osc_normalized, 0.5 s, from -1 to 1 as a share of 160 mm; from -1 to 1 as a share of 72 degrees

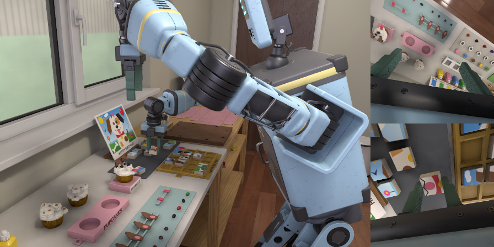R 516 -339 53, 0 -1 -100, -97 26 -1, 36. L 504 203 437, 0 0 -100, 0 100 0, 110. Base. Camera 365 1017 605, 1 -95 -30, -100 -1 2

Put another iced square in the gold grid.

[-0.752, 0.077, -0.002, 0.003, -0.002, -0.015, 0.37, 0.000, 0.000, 0.000, 0.000, 0.000, 0.000, -1.00, 0.000, 0.000, 0.000]
